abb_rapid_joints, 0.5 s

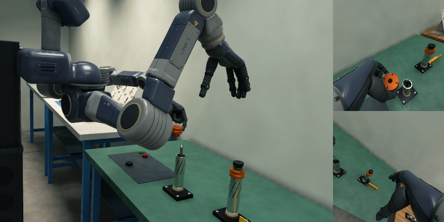R joints 80 95 -27 83 85 -116 3, 374 -460 464, 0 0 -100, 100 0 0, 96, tips 15 -12 123, 21 106 124, 4 106 125, -13 107 122, -28 104 102. L joints 21 97 -86 93 72 -58 75, 515 -74 259, -9 -39 -91, -98 21 1, 29, tips 15 -16 124, 15 -75 125, 7 -45 63, -10 -42 56, -22 -41 51. Torso joints 578. Base. Camera -160 -1034 549, 53 83 -19, 85 -53 8
T_ROB_R: MoveAbsJ [80.0,95.2,-27.4,83.5,84.8,-115.8,3.0], vmax, fine, tool0;
T_ROB_R: g_MoveTo 96.0;
T_ROB_R: Set_thumb [15.0,-11.9,123.1];
T_ROB_R: Set_index [21.1,105.6,124.2];
T_ROB_R: Set_middle [4.0,106.2,125.3];
T_ROB_R: Set_ring [-12.5,106.7,121.6];
T_ROB_R: Set_little [-28.1,104.4,102.2];
T_ROB_L: MoveAbsJ [21.3,96.7,-86.2,93.3,71.7,-58.0,75.3], vmax, fine, tool0;
T_ROB_L: g_MoveTo 29.2;
T_ROB_L: Set_thumb [15.3,-15.6,124.4];
T_ROB_L: Set_index [14.9,-74.9,125.1];
T_ROB_L: Set_middle [6.6,-44.7,62.9];
T_ROB_L: Set_ring [-9.7,-42.3,56.1];
T_ROB_L: Set_little [-21.8,-41.4,50.7];
Set_torso [578.4];
Set_base [0.0,0.0,0.0];

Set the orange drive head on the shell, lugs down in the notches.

T_ROB_R: MoveAbsJ [80.0,95.1,-27.4,83.6,84.9,-115.8,3.0], vmax, fine, tool0;
T_ROB_L: MoveAbsJ [17.5,96.9,-86.6,91.6,70.3,-58.1,77.3], vmax, fine, tool0;
T_ROB_L: g_MoveTo 14.2;
T_ROB_L: Set_thumb [17.0,-40.7,119.2];
T_ROB_L: Set_index [18.2,-51.1,119.1];
T_ROB_L: Set_middle [6.6,-44.8,62.8];
T_ROB_L: Set_ring [-9.8,-41.7,56.7];
T_ROB_L: Set_little [-21.3,-41.0,51.6];
